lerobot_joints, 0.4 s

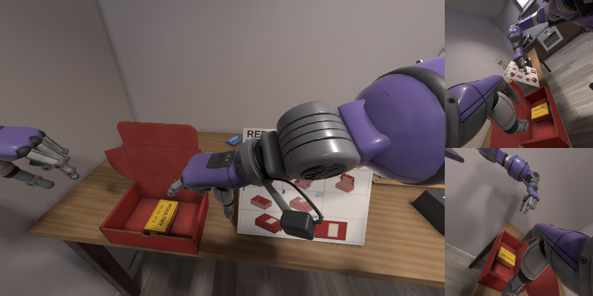R joints 147 36 -111 131 77 -25 26, 380 72 209, 16 22 -96, 14 96 25, 72, tips 15 -12 123, 15 106 123, 6 43 75, -10 40 66. L joints 120 100 -79 107 142 -73 -73, 381 346 243, 21 -26 -94, -23 92 -31, 24, tips 15 -20 124, 15 -74 125, 6 -43 74, -10 -41 66. Torso joints 393. Base. Head 6 34. Camera 186 10 471, 82 8 -56, 10 -100 0
{"right_j1.pos": 146.5, "right_j2.pos": 35.8, "right_j3.pos": -110.7, "right_j4.pos": 131.0, "right_j5.pos": 76.9, "right_j6.pos": -24.7, "right_j7.pos": 25.7, "right_grip.pos": 75, "right_thumb_x.pos": 14.8, "right_thumb_y.pos": -12.3, "right_thumb_z.pos": 122.8, "right_index_x.pos": 15.5, "right_index_y.pos": 105.9, "right_index_z.pos": 123.4, "right_middle_x.pos": 5.7, "right_middle_y.pos": 43.2, "right_middle_z.pos": 74.9, "right_ring_x.pos": -10.0, "right_ring_y.pos": 40.1, "right_ring_z.pos": 66.4, "left_j1.pos": 119.7, "left_j2.pos": 99.9, "left_j3.pos": -78.9, "left_j4.pos": 107.2, "left_j5.pos": 141.7, "left_j6.pos": -73.3, "left_j7.pos": -72.5, "left_grip.pos": 25, "left_thumb_x.pos": 15.3, "left_thumb_y.pos": -19.8, "left_thumb_z.pos": 124.2, "left_index_x.pos": 14.9, "left_index_y.pos": -73.6, "left_index_z.pos": 125.1, "left_middle_x.pos": 6.1, "left_middle_y.pos": -43.4, "left_middle_z.pos": 74.4, "left_ring_x.pos": -9.9, "left_ring_y.pos": -40.6, "left_ring_z.pos": 66.3, "t1.pos": 392.9, "forward.pos": 0.0, "left.pos": 0.0, "turn_left.pos": 0.0, "pan.pos": 5.7, "tilt.pos": 34.4}

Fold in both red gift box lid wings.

{"right_j1.pos": 146.6, "right_j2.pos": 35.9, "right_j3.pos": -110.8, "right_j4.pos": 131.1, "right_j5.pos": 77.1, "right_j6.pos": -24.7, "right_j7.pos": 25.6, "right_grip.pos": 75, "right_thumb_x.pos": 14.9, "right_thumb_y.pos": -12.5, "right_thumb_z.pos": 122.8, "right_index_x.pos": 15.2, "right_index_y.pos": 105.6, "right_index_z.pos": 123.1, "right_middle_x.pos": 6.4, "right_middle_y.pos": 42.7, "right_middle_z.pos": 74.8, "right_ring_x.pos": -10.0, "right_ring_y.pos": 40.4, "right_ring_z.pos": 66.3, "left_j1.pos": 119.7, "left_j2.pos": 100.0, "left_j3.pos": -78.9, "left_j4.pos": 107.4, "left_j5.pos": 141.7, "left_j6.pos": -73.2, "left_j7.pos": -72.4, "left_grip.pos": 25, "left_thumb_x.pos": 15.4, "left_thumb_y.pos": -19.5, "left_thumb_z.pos": 124.2, "left_index_x.pos": 14.7, "left_index_y.pos": -73.7, "left_index_z.pos": 125.1, "left_middle_x.pos": 6.0, "left_middle_y.pos": -44.2, "left_middle_z.pos": 74.0, "left_ring_x.pos": -10.0, "left_ring_y.pos": -40.6, "left_ring_z.pos": 66.4, "t1.pos": 392.9, "forward.pos": -2.8, "left.pos": 23.9, "turn_left.pos": -3.3, "pan.pos": 5.6, "tilt.pos": 34.4}
